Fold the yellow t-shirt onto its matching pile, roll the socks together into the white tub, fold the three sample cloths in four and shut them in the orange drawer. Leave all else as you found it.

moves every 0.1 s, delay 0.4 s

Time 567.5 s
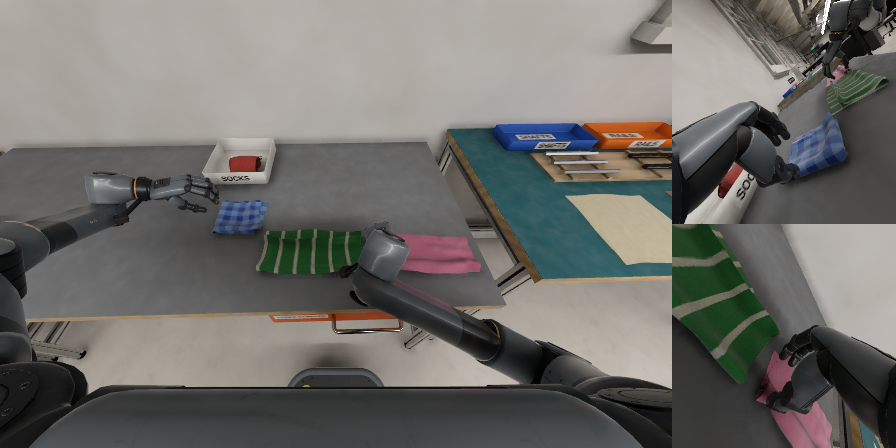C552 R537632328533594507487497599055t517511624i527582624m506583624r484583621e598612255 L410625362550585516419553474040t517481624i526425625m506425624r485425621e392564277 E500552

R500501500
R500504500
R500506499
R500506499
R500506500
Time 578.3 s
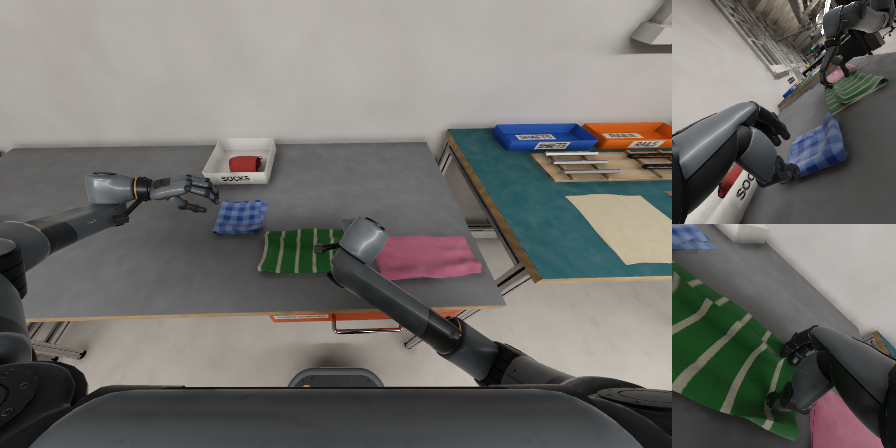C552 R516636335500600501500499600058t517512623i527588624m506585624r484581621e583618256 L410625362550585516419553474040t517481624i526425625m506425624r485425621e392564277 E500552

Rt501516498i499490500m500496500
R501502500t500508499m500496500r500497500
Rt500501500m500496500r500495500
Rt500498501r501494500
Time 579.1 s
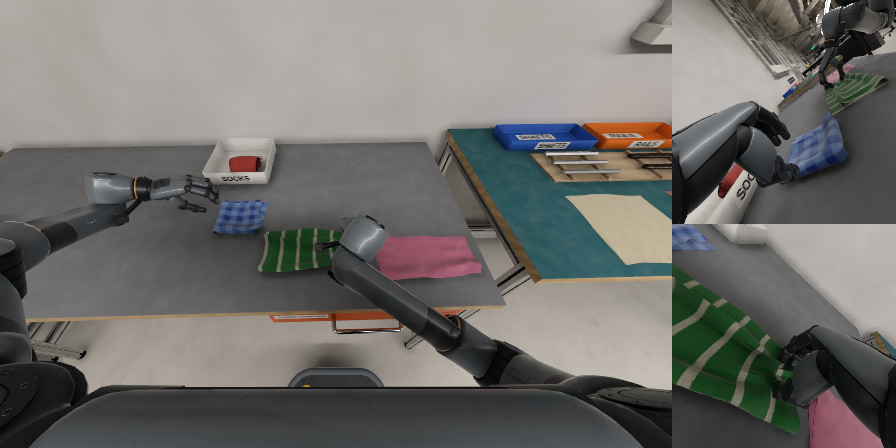C552 R516635336500600501500499600032t517529622i526576624m506578624r485576621e583618257 L410625362550585516419553474040t517481624i526425625m506425624r485425621e392564277 E500552

Rr500499500
R500498499t500498500i500500501
R500491499
R500485500
R500482500t500492501i500501500m500500501r499506500
R500486500t500489501i500505500m500504501r499510500
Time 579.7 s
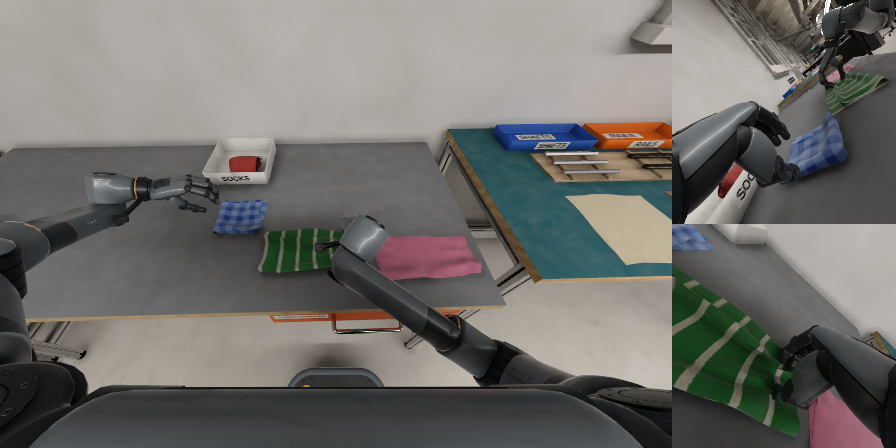C552 R516635336500600501500499600035t517525623i526576624m506577624r485572621e583618257 L410625362550585516419553474040t517481624i526425625m506425624r485425621e392564277 E500552

Ri500505499
R500499500m500503500
hold
Rt500502500i500499500m500499500r500499500
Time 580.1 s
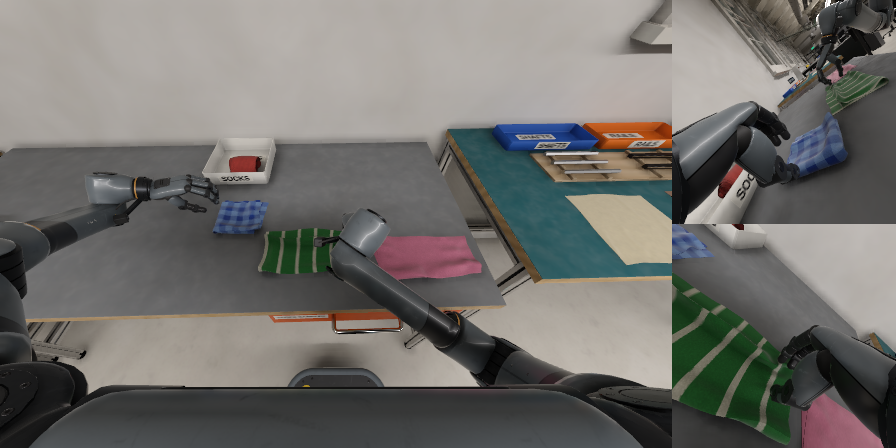C552 R516630336500600501500499600038t517522623i526576625m506577624r485573621e581618258 L410625362550585516419553474040t517481624i526425625m506425624r485425621e392564277 E500552

R495497500t500506500i499494500m500493500r501494500
R487492500i499489500m500489500r501489500
R479489500t500505500i500495500m500494500r500495500
R474488500t500504500i500495500m500496500r500495500
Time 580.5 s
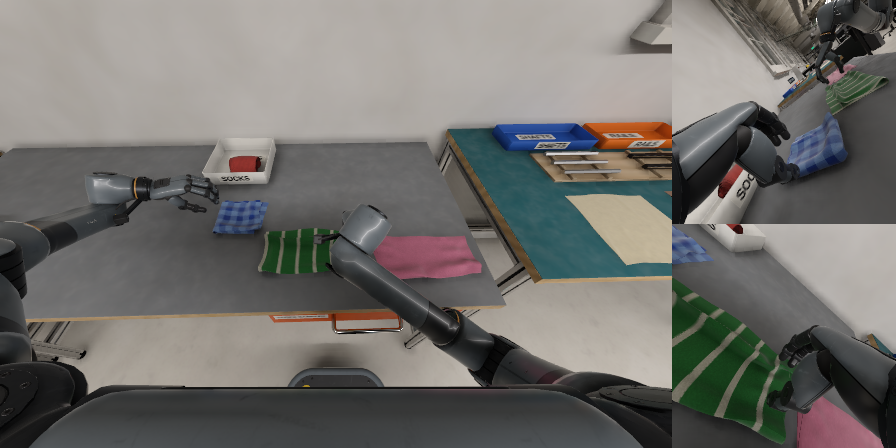C552 R516629336500600500500500600051t517513624i527581624m506581625r484581621e581618259 L410625362550585516419553474040t517481624i526425625m506425624r485425621e392564277 E500552

R470489499t500504500e479496519
R466490499t499500500i500499500e483491525
R464493500t500505499i500497500m500498499e487486530
R462496500t500502500i500499500m500499500e488483532
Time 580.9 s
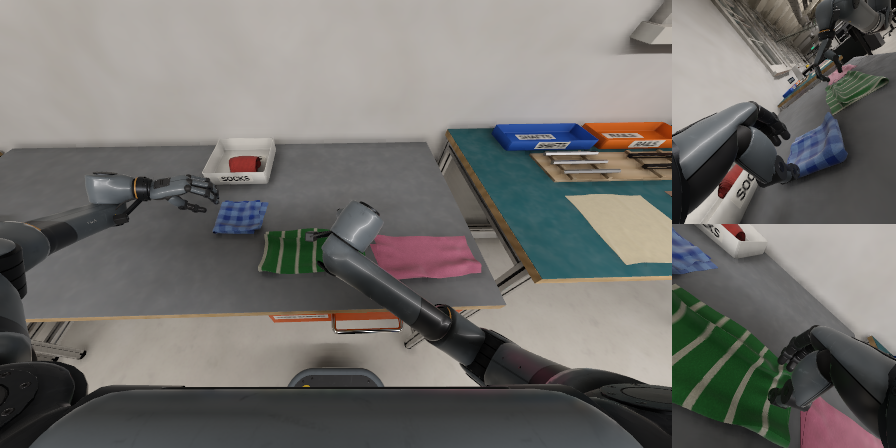C552 R511626336500600500500500600037t517519624i526572625m506572625r485573621e577618262 L410625362550585516419553474040t517481624i526425625m506425624r485425621e392564277 E500552

R461499499t500505499i500498499m500498499e486481531
R461500499t500499500i500501500m500501500e484480529
R461501499t500499500m500501500e483478527
R462501499e482477526
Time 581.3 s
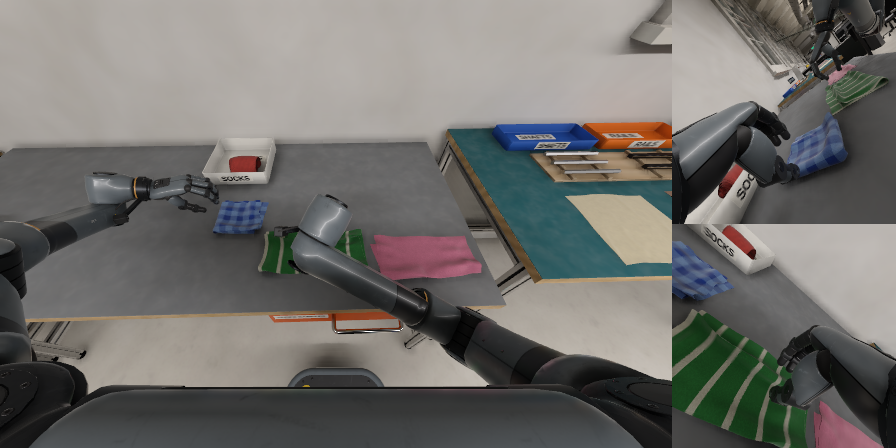C552 R497622335500600501500499600032t517522624i526570625m506570625r485571621e569614273 L410625362550585516419553474040t517481624i526425625m506425624r485425621e392564277 E500552

R465502499e482477523
R469503499e483477520
R473505499e484482514
R477507499
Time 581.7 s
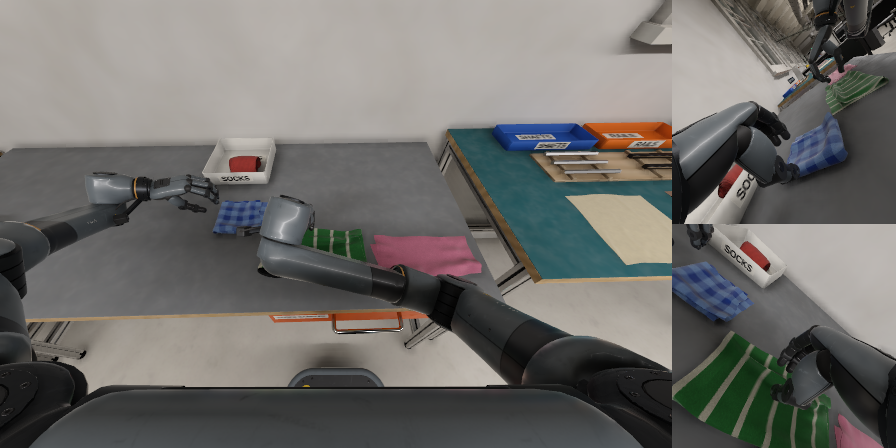C552 R480622335501600500500500600029t517524623i526570624m506570624r485570621e562605286 L410625362550585516419553474040t517481624i526425625m506425624r485425621e392564277 E500552

R485506499
R494502500
hold
hold
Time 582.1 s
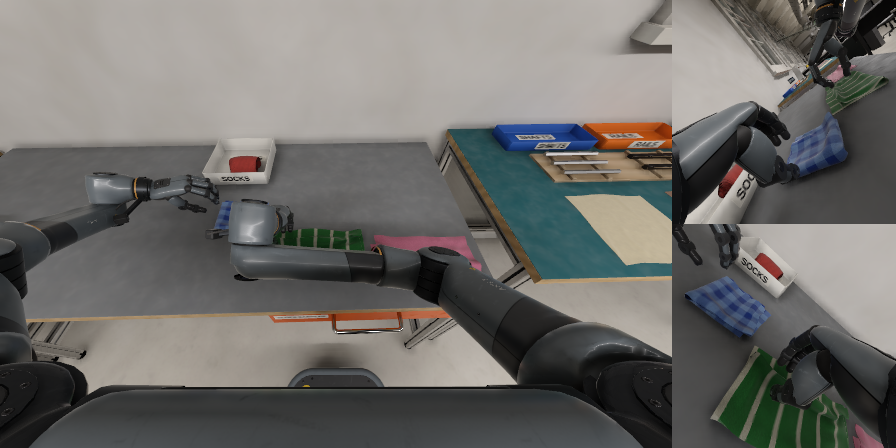C552 R466624334501600500500500600030t517524623i526570625m506570624r485570621e554596294 L410626362550585516419553474040t517481624i526425625m506425624r485425621e392564277 E500552

hold
hold
R500500502499502500500
R500501505499505500500
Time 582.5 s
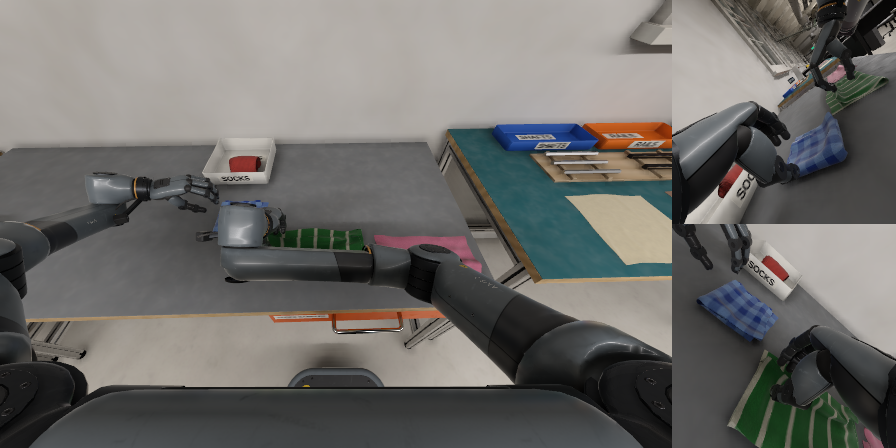C552 R462625334500600500500500600030t517524623i526570625m506570624r485570621e550595294 L410625362550585516419553474040t517481624i526425625m506425624r485425621e392564277 E500552

R499502506500507500500
R499503505500507500500
R500504503500506500500
R500506502500505500500
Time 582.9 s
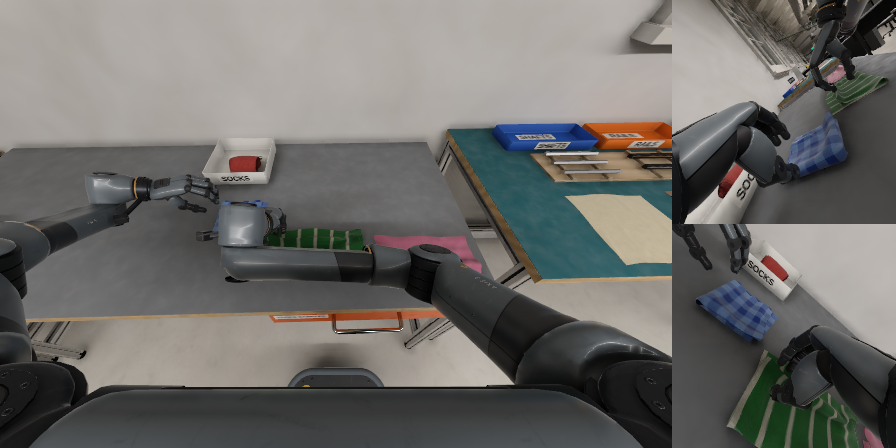C552 R462625335500600500501500600030t517524623i526570625m506570624r485570621e550595294 L410625362550585516419553474040t517481624i526425625m506425624r485425621e392564277 E500552

R500508498
R500509495
R500510492
R500510491
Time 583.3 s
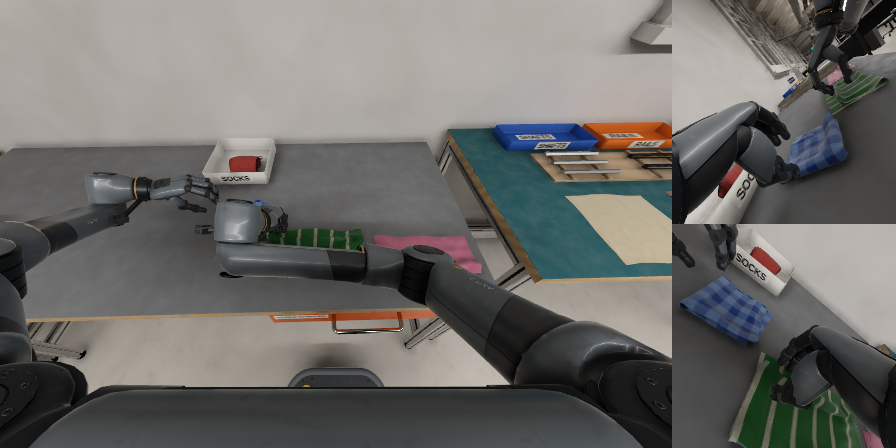C552 R461626337500600499510501599030t517524623i526570625m506570624r485570621e547595294 L410625362550585516419553474040t517481624i526425625m506425624r485425621e392564277 E500552

R500509491
R501508493
R501505497
hold
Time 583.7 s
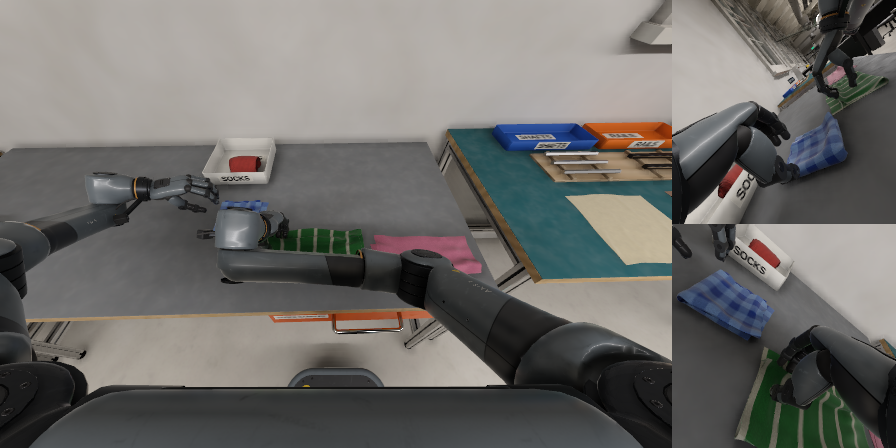C552 R461630335500600499513501599030t517524623i526570625m506570624r485570621e547596292 L410625362550585516419553474040t517481624i526425625m506425624r485425621e392564277 E500552

R500500500
hold
hold
R500502500
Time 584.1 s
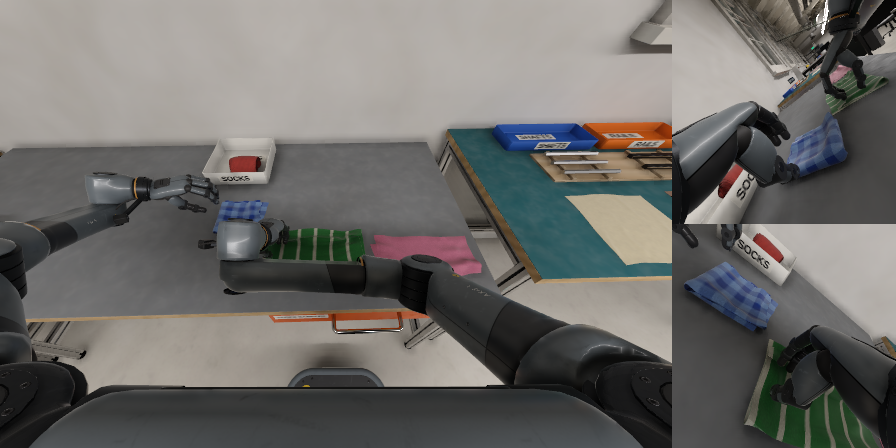C552 R461634333500600499513501599030t517524623i526570625m506570624r485570621e547598291 L410625362550585516419553474040t517481624i526425625m506425624r485425621e392564277 E500552

R500504500
R500505499
R500505499
R500505500
R500506500
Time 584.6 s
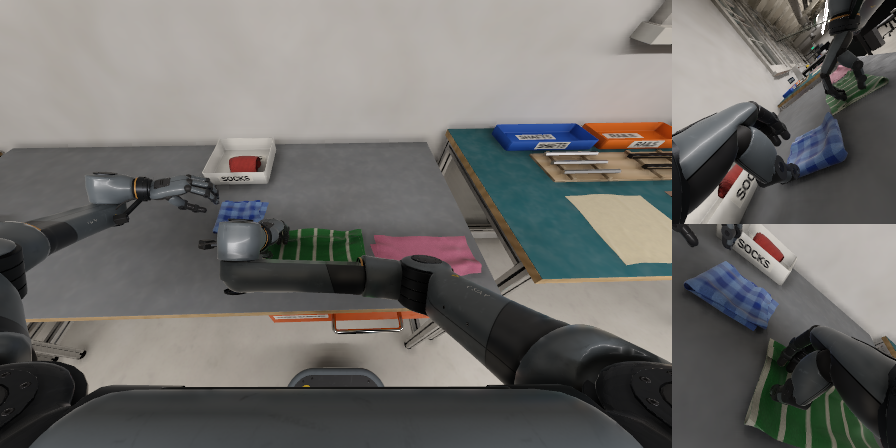C552 R461634333500600499513501599030t517524623i526570625m506570624r485570621e547598291 L410625362550585516419553474040t517481624i526425625m506425624r485425621e392564277 E500552

R500505500
R500503499
hold
hold
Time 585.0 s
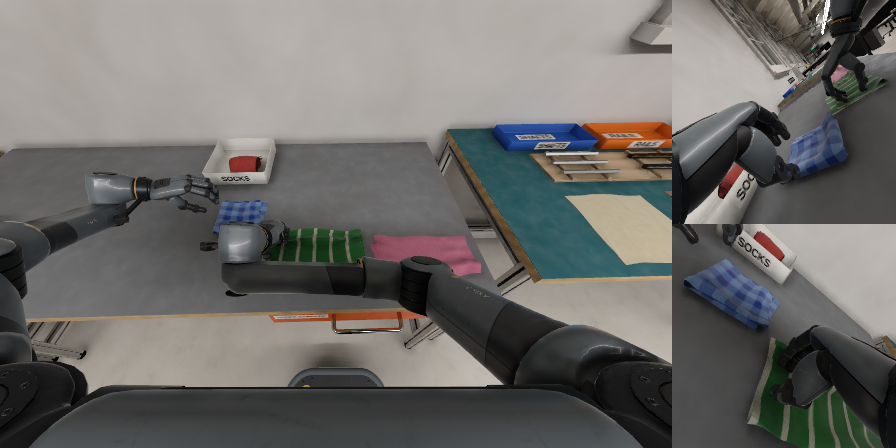C552 R461635333500600500513500599030t517524623i526570624m506570624r485570621e547599290 L410625362550585516419553475040t517481624i526425625m506425624r485425621e392564277 E500552

hold
R501503500t500496500i500504501m500503500r500503500
R501503501t500489500i501510500m500509500r499509500
R501503502t500482500i502518500m500513500r499512500
R501503504t500488500i502519500r499513500
R501503504i501515500m500507500
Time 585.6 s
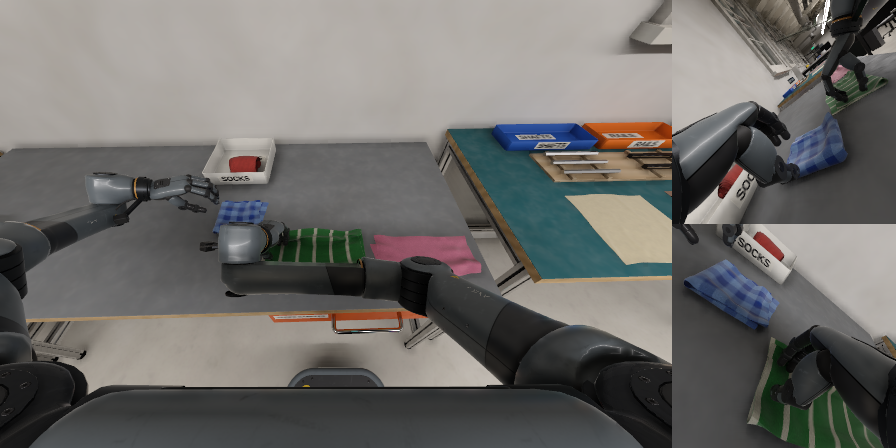C552 R461635333500600500513500599030t517524623i526570624m506570624r485570621e547599290 L410625362550585516419553474040t517481624i526425625m506425624r485425621e392564277 E500552

R501503504t500499500m500502500r500503500
R501503504
R502502504
R502503504t499496500i500505499
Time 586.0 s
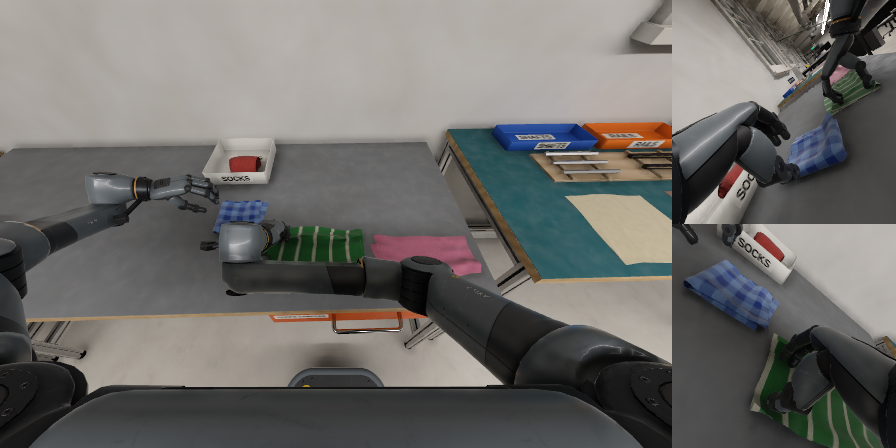C552 R461635333500600500513500599057t517510624i527584625m506582624r484582621e547599291 L410625362550585516419553475040t517481624i526425625m506425624r485425621e392564277 E500552

R501503504i500504499
R501502503i500503500r500499500
R501502502t499496500i500502500
R501502502500501500500t499496500
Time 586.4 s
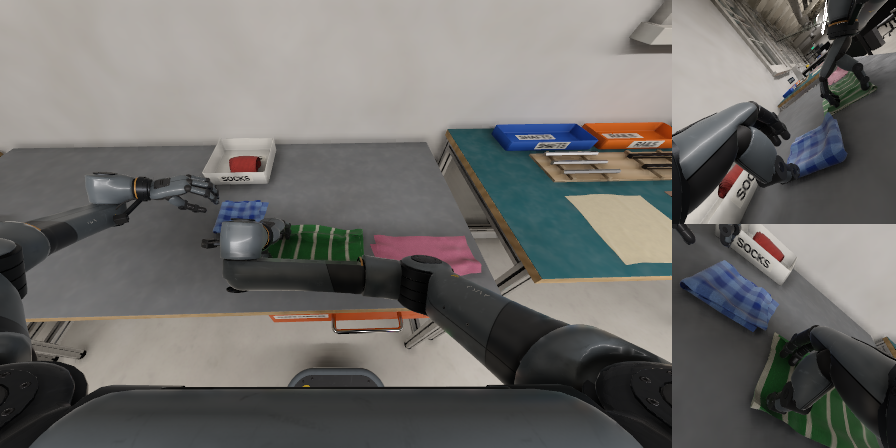C552 R461635335500600500513500599058t517511623i527587625m506584624r484585621e547598291 L410625362550585516419553475040t517481624i526425625m506425624r485425621e392564277 E500552

Rt499495500i500502500
Ri500502500
Rt500496500i500501501
hold
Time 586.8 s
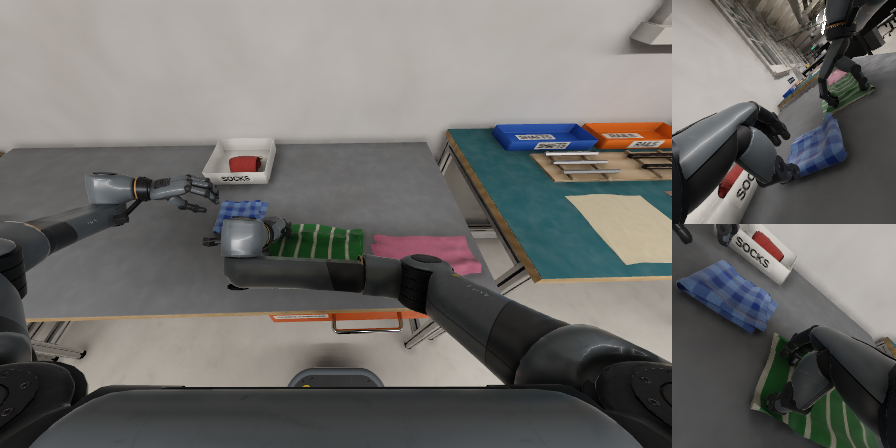C552 R462635336500600500513500599058t517511624i527587624m506584624r484584621e547598291 L410625362550585516419553475040t517481624i526425625m506425624r485425621e392564277 E500552

hold
R501493500i500501500m500501501
R501484500
R501479500t500499500i500502500r500499500
R502479500t501508500i500498500m500497499r500496500
R507481499500499500500t500502500i500499500m500499499r500501500
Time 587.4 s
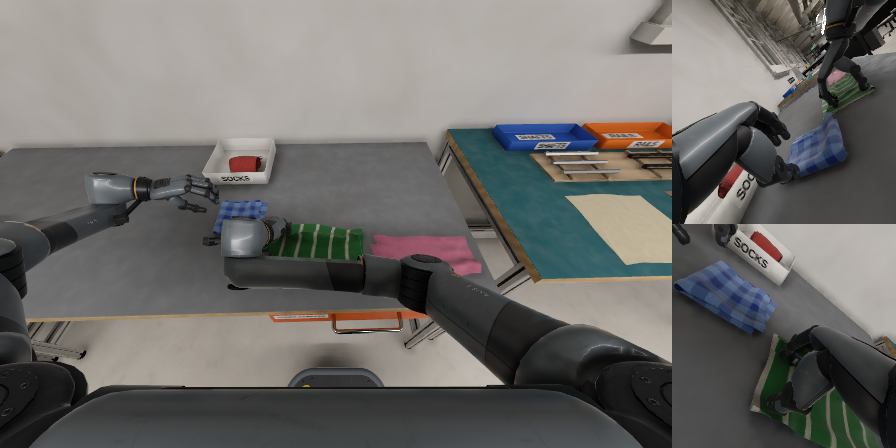C552 R462635336500600500513500599059t517509624i527585625m506584624r484584621e547598291 L410625362550585516419553475040t517481624i526425625m506425624r485425621e392564277 E500552

R515484498501498499500t500503500m500498500r500498500
R525486496502498499500t500499500i500499500m500501500r500502500e525499506
R533487495503497500500t500499500m500501500e535498507
R539489495503497500500e540501502
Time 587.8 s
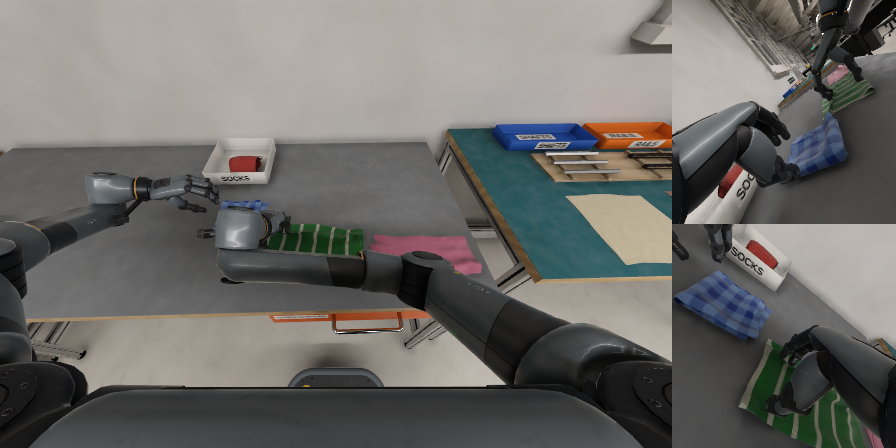C552 R462627336500600500513500599061t517508624i527587625m506584625r484583621e547597292 L410625362551585516419553474040t517481624i526425625m506425624r485425621e392564277 E500552

R542491495502497499500e541503497
R541493495502497499500e540503494
R539494495503498499500e538502492
R538496495503498499500e537501491
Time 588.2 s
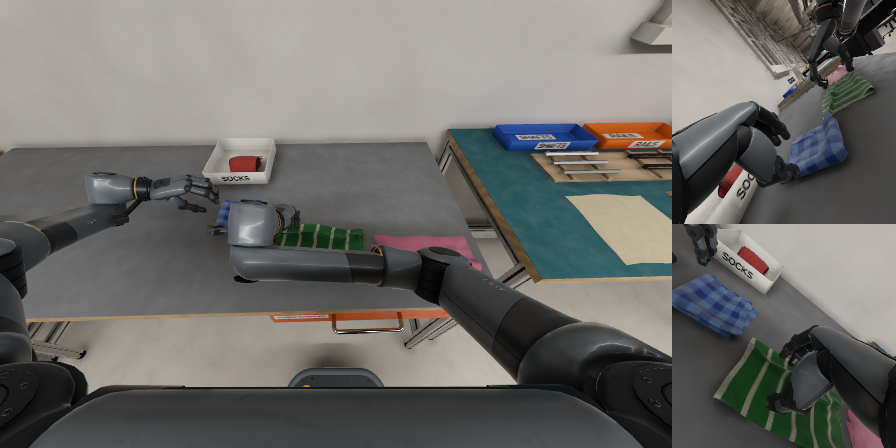C552 R472621334500600503510497599058t517510624i527585625m506583625r484583621e557596294 L410625362551585516419553474040t517481624i526425625m506425624r485425621e392564277 E500552

R537497496502498499500e537499489
R537497496502498499500e537497487
R538497496502499500500e538496484
R538497496502499500500e538495482
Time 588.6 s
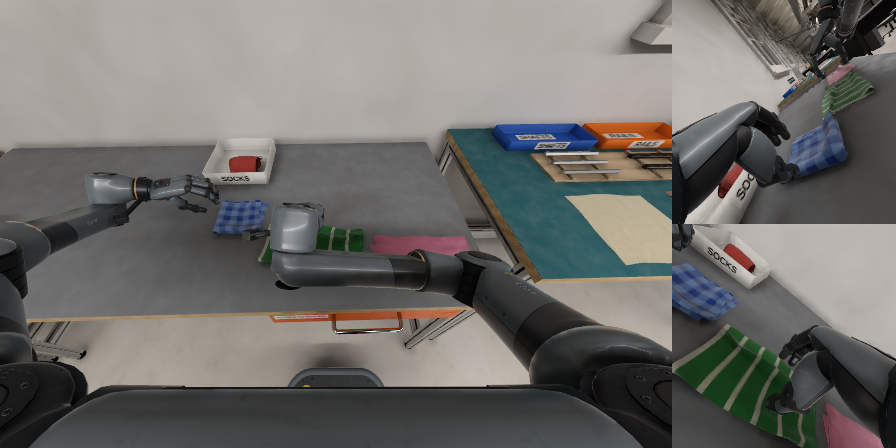C552 R489618332500600508506492600058t517510624i527585625m506584625r484584621e575598292 L410625362551585516419553474040t517481624i526425625m506425624r485425621e392564277 E500552

R537497497503499499500e537492480
R536497497503499499500e537490478
R536498497502499500500e536488476
R535499497502499500500
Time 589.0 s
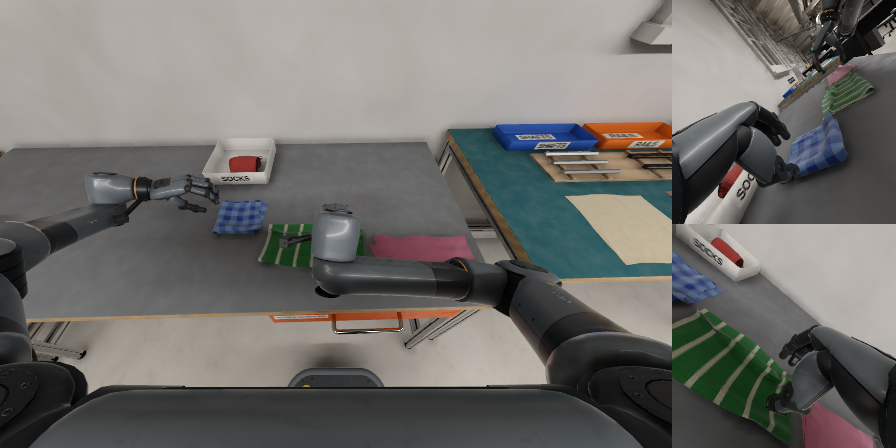C552 R506616331500599511503489599058t517510624i527585625m506584625r484584621e591597286 L410625362551585516419553474040t517481624i526425625m506425624r485425621e392564277 E500552

R533499497502499500500
R530498497502499500500e516512459
R527499497502499500500e490546439
R526500498e469560430
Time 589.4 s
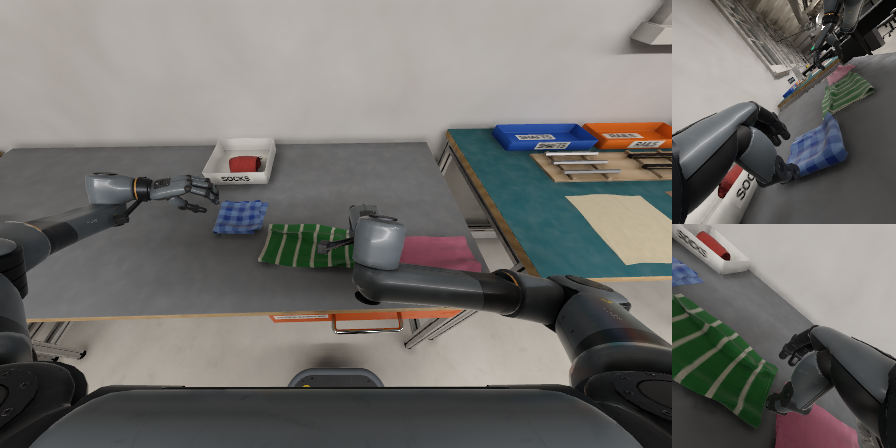C552 R521615330500599515501485599058t517510624i527585625m506584625r484584621e607593276 L410625362551585516419553475040t517481624i526425625m506425624r485425621e392564277 E500552

R526500498502500499500e454555433
R524501498e448544442
R521501499e446532454
R513501500e463517473
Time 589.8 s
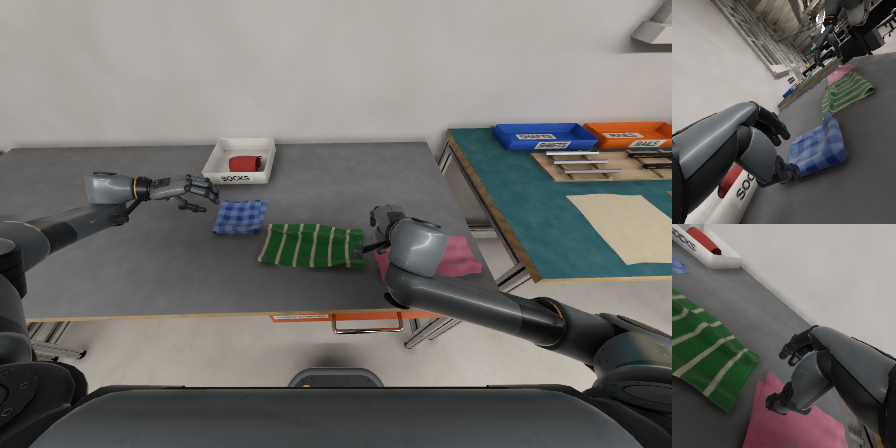C552 R534614328499598518499482598058t517510624i527585625m506584625r484584621e613598258 L410625362551585516419553474040t517481624i526425625m506425624r485425621e392564277 E500552

R505501500e485506490
Re497502499
hold
hold
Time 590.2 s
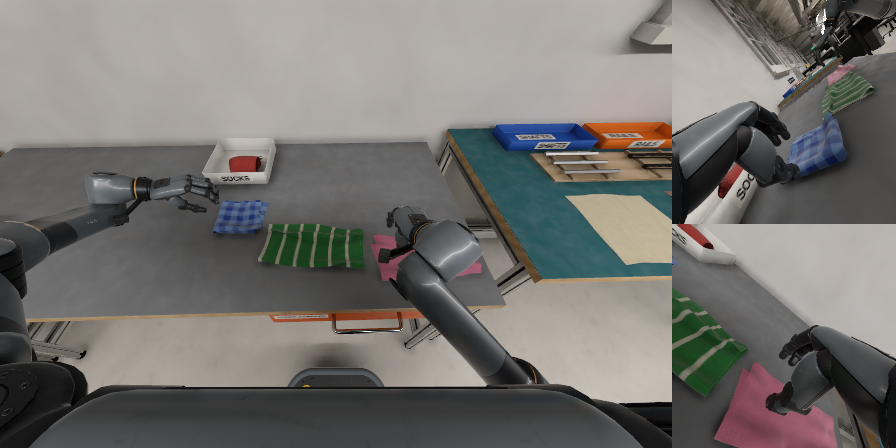C552 R545614328500598520499480598058t517510624i527585625m506584625r484584621e593617233 L410625362550585516419553474040t517481624i526425625m506425624r485425621e392564277 E500552

L500502500500500499500
L500505500501500497500
L500508500501501496500
L501510500501501495500
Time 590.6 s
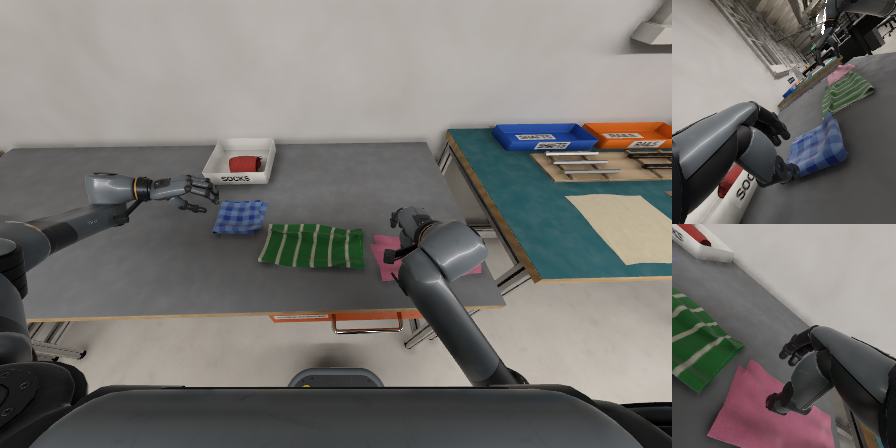C552 R546614328500598520499480598058t517510624i527585625m506584625r484584621e589619230 L410626362550585516419553474040t517481624i526425625m506425624r485425621e392564277 E500552

L501511500501501495500
L501510499502501495500
L501509499502501495500
L501507499501501496500
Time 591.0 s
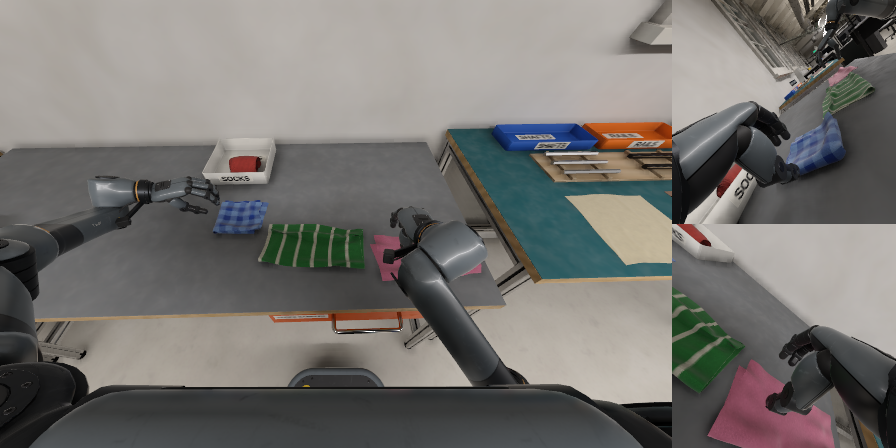C552 R546614328500598520499480598058t517510624i527585625m506584625r484584621e589619231 L410627362554583517421556475040t517481624i526425625m506425624r485425621e394567279 E500552

L501504500
L500502500
hold
hold
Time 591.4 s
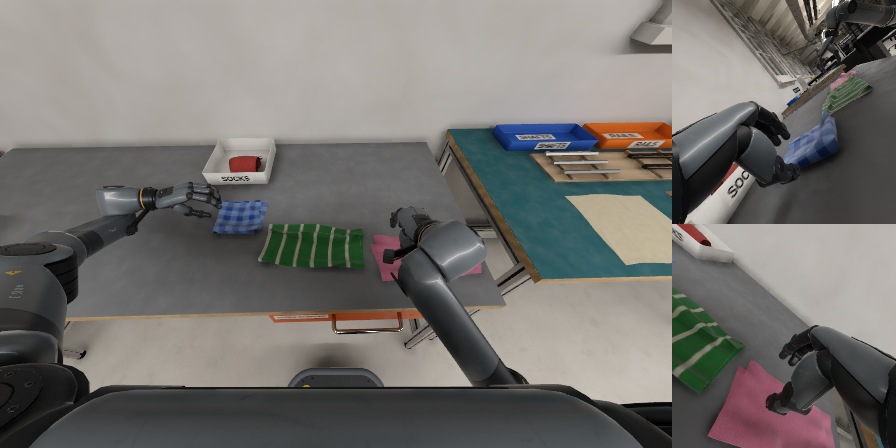C552 R546614328500598520499480598058t517510624i527585625m506584625r484584621e589619231 L411631362560578518425563478040t517481624i526425625m506425624r485425621e399575282 E500552

hold
L500501500
hold
L500502500
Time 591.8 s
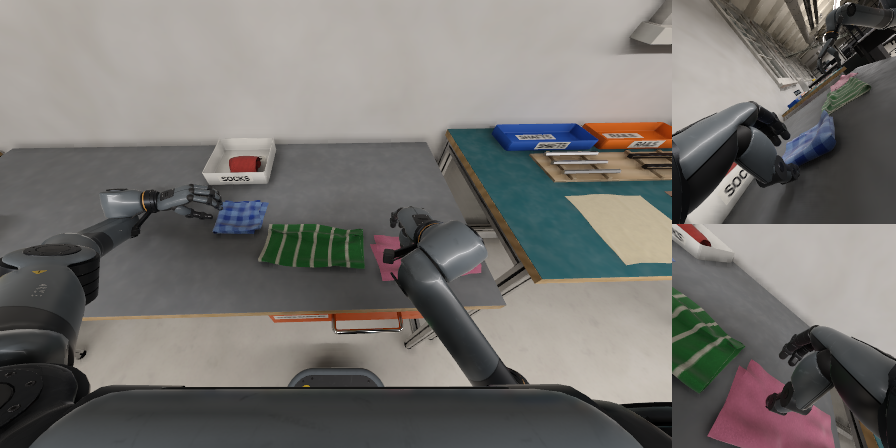C552 R546614328500598520499480598058t517510624i527585625m506584625r484584621e589619231 L411632362562577518426564479040t517481624i526425625m506425624r485425621e402578283 E500552

L500502500
L500502500
L500503500
hold
L500500500
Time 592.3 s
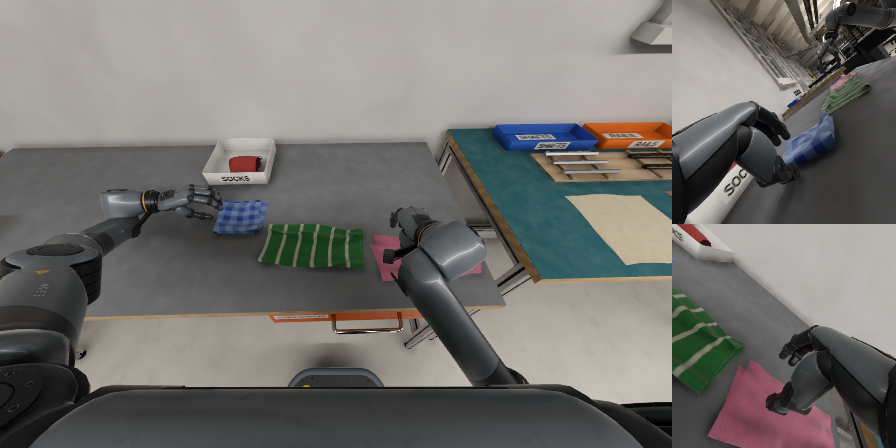C552 R546614328500598520499480598058t517510624i527585625m506584625r484584621e589619231 L411633362562577518426564478040t517481624i526425625m506425624r485425621e403579284 E500552

hold
hold
hold
hold
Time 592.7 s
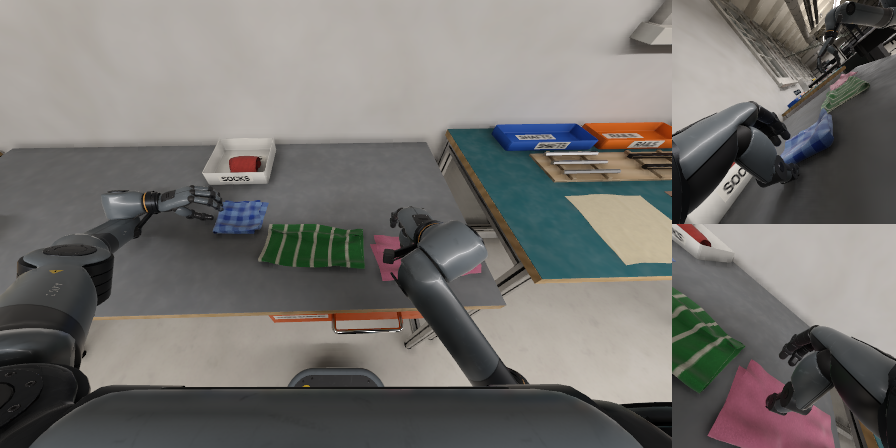C552 R546614328500598520499480598058t517510624i527585625m506584625r484584621e589619231 L411634362562577518426564479039t517481624i526425625m506425624r485425621e405581285 E500552

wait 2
L502500500499499503500
L504500501498499507500
L504499501497500511500t499502500
L505500501497500513500
L505500501497499514500t500501500
L505501501496499515500
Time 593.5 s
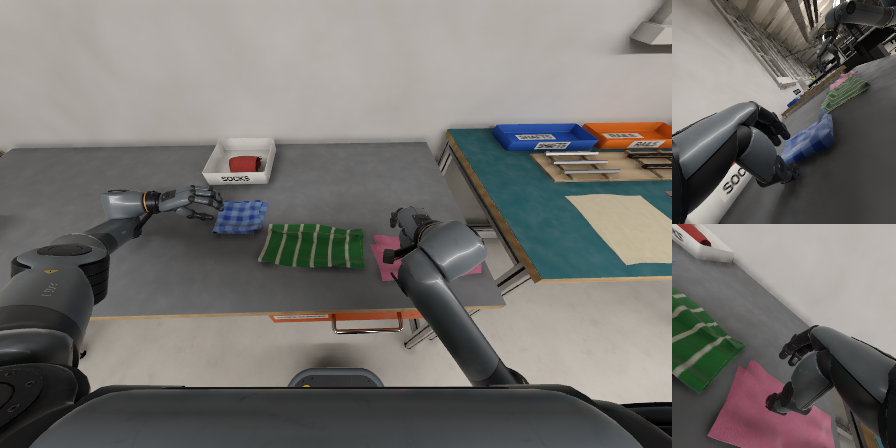C552 R546614328500598520499480598058t517510624i527585625m506584625r484584621e589619231 L411634362560578517425563478039t517480624i526425625m506425624r485425621e402578283 E500552

L504501501496500515500
L504501502496500515500
L505502502496500514500
L504502501496500513500
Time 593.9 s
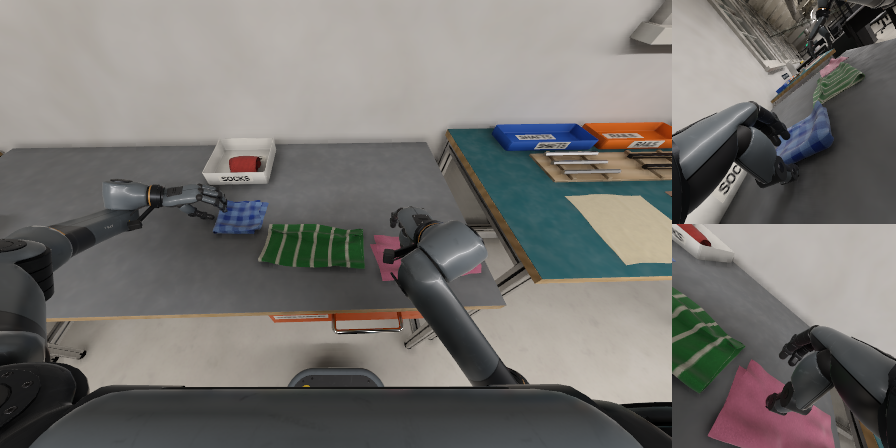C552 R546614328500598520499480598058t517510624i527585625m506584625r484584621e589619231 L412635362545588514415547475040t516482624i526425625m506425624r485425621e394568279 E500552

L503502501497500511500
L502502501497500509500
L502501500498500505500
L501500500500500502500
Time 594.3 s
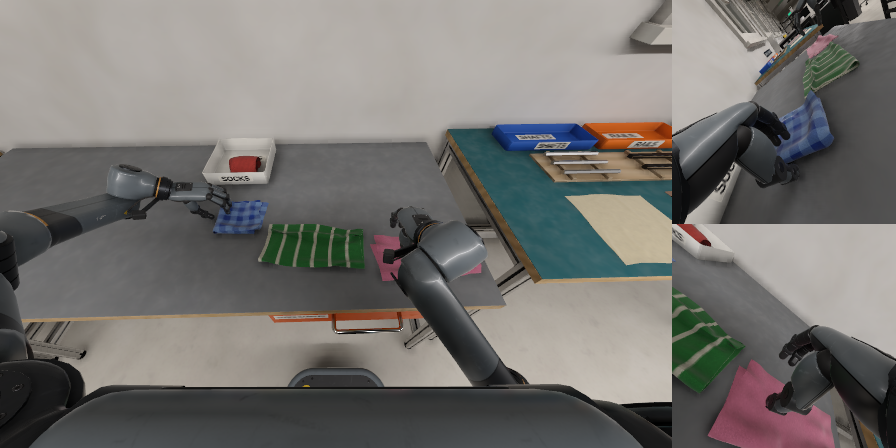C552 R546614328500598520499480598058t517510624i527585625m506584625r484584621e589619231 L414636363524597508407525472040t517482624i526425625m506425624r485425621e392560279 E500552

hold
hold
L500500500499500500500t500497500i500503500m500503500r500503500
Lt500495500i499505500m500505500r500505500
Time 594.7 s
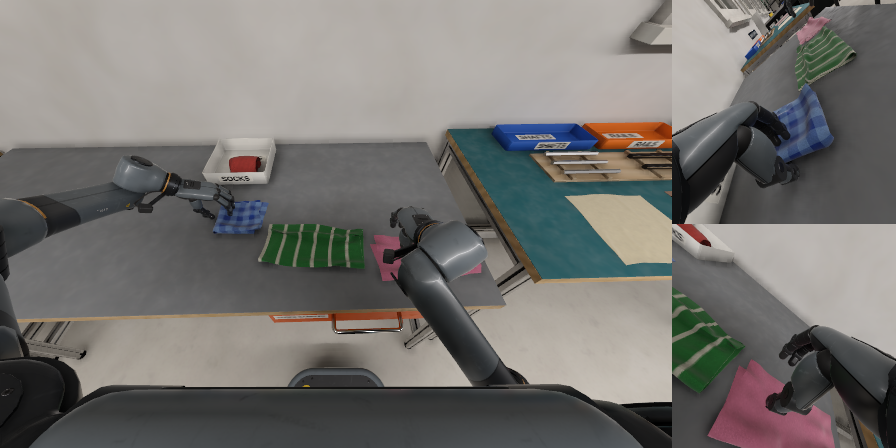C552 R546614328500598520499480598058t517510624i527585625m506584625r484584621e589619231 L414637363511599503405511472040t517482624i526425625m506425624r485425621e392556280 E500552

L501500500500500499500t500495500i499505500r500505500
L500500500500500498500t500495500i499506500m500505500r500505500
L500500499500500498500t500496500i499506500m500505500r500505500
L500500500501500498500t500496500i499506500m500505500r500505500
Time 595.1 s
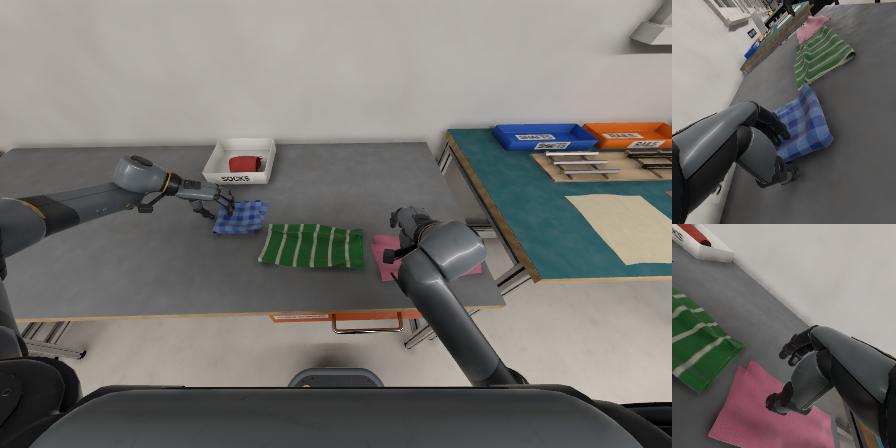C552 R546614328500598520499480598058t517510624i527585625m506584625r484584621e589619231 L414637363510599503405511472039t517481624i526426625m506426624r485426621e392556280 E500552

L500500500501500497500t500496500i499506500m500505500r500505500
L499500500501500496500t500496500i499506500m500505500r500505500
L499500500501500496500t500495500i499506500m500505500r500506500
L499500500502500495500t500495500i499506500m500505500r500506500
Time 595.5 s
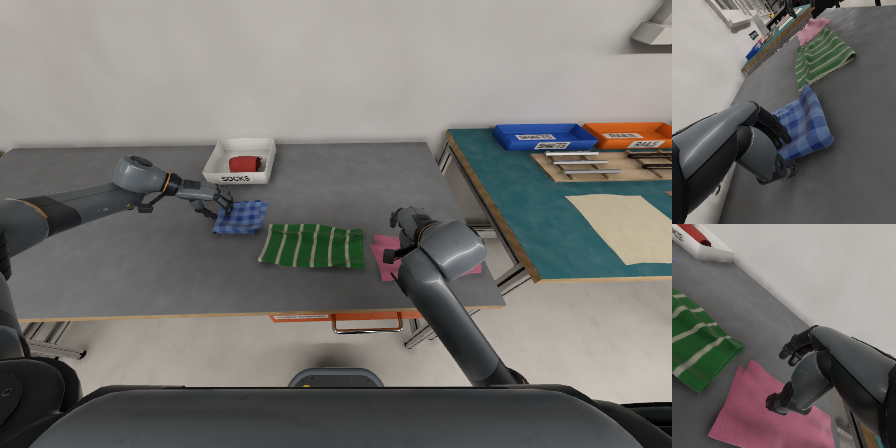C552 R546614328500598520499480598058t517510624i527585625m506584625r484584621e589619231 L414637363512599503405513472026t517475624i525433625m506432624r486432621e392557280 E500552

L500500500502500494500t500495500i499507500m500505500r501506500
L499500499502500493500t500495500i499507499m500505500r501506500
L499501499503501491500t500494500i499509499m500505500r501506500
L498501499503500490500t500493499i499508498m500505500r501506500
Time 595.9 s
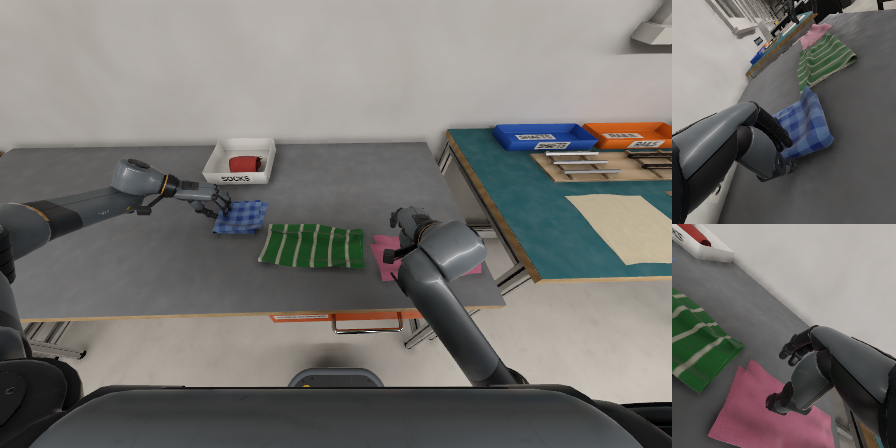C552 R546614328500598520499480598058t517510624i527585625m506584625r484584621e589619231 L414637363517598505406518472014t517471624i525441625m506438625r486439621e392559280 E500552

L499501499502500493500t500493499m500505500r501506499
L500501500t500493499m500505500
Lt501497499i500502499m500506499
Lt501491498i500505499m500502499r500501500
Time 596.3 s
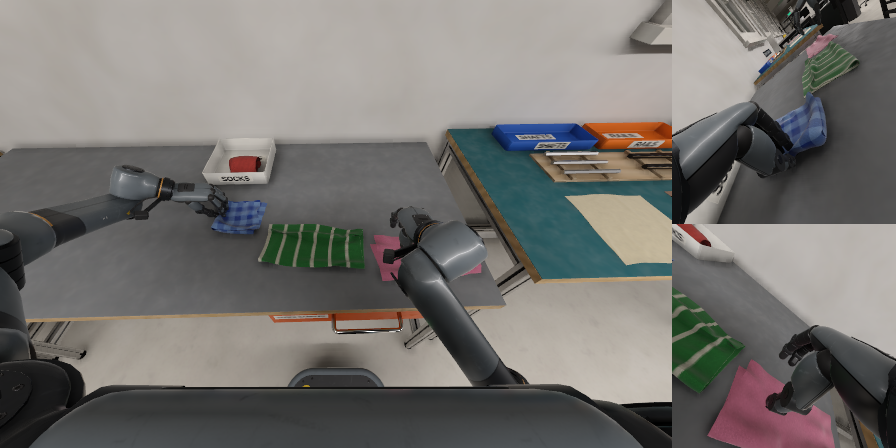C552 R546614328500598520499480598058t517510624i527585625m506584625r484584621e589619231 L414637363528596508408529473003t517466624i524448625m506444625r487446621e393562279 E500552

Lt502485495i499509497m500503498
Lt503480493i499512496m500504497
hold
hold
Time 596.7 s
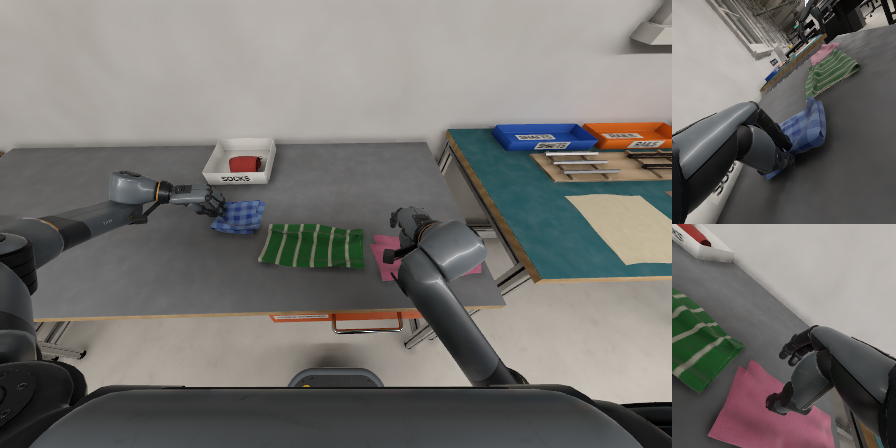C552 R546614328500598520499480598058t517510624i527585625m506584625r484584621e589619231 L414637363534593510410536474000t516465624i524449625m506450625r487452621e393565279 E500552

hold
L501494500500500499500
L502487500
L503481500500500499500
L505478500500500498500
L507475500
